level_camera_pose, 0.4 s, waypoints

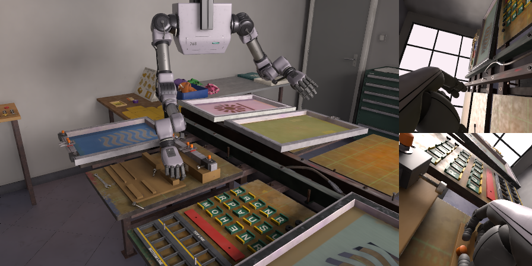R -96 653 1144, 0 100 0, 43 0 -90, 9, tips 15 29 109, 22 64 110, 5 43 74, -11 40 66, -27 37 59. L 516 386 1465, 62 74 -28, 13 26 96, 96, tips 15 12 123, 26 -105 124, 5 -106 125, -16 -106 122, -40 -102 103. Base. Camera 668, 0 36 93, 100 0 0
R476663536500600500543500410009t500500500i500500500m500500500r500500500l500500500 L629596616562574472513526596096t500500500i500500500m500500500r500500500l500500500 B500500500

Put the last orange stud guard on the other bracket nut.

R476663536500600500543500410000t500505500i499491500
